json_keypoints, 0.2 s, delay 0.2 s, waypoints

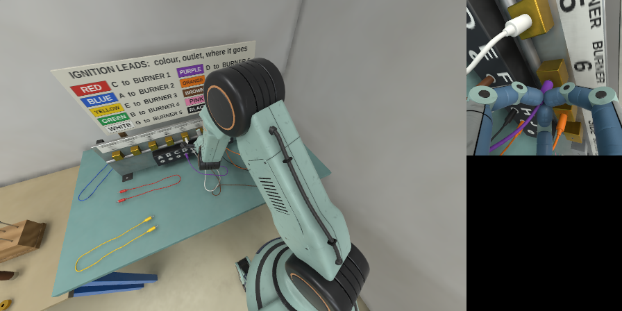R 615 111 988, 91 -9 -41, 21 -75 62, 4, tips 0 -10 133, 7 4 133, -10 6 133. Base. Camera 39 181 1547, 57 -24 -78, -38 -92 0
{"arm": {"points": [506.0, 121.6, 1037.8, 612.3, 120.3, 980.8, 617.4, 101.9, 996.0], "thumb": [0.0, -10.4, 132.7], "index": [7.1, 4.0, 132.7], "middle": [-10.2, 6.4, 133.1]}, "base": [0.0, 0.0, 0.000]}

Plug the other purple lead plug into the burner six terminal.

{"arm": {"points": [517.2, 122.1, 1038.6, 623.5, 118.5, 982.2, 627.7, 103.4, 994.6], "thumb": [0.0, -5.8, 130.1], "index": [2.6, 1.3, 128.8], "middle": [-3.8, 2.4, 129.3]}, "base": [0.6, 0.0, -0.001]}
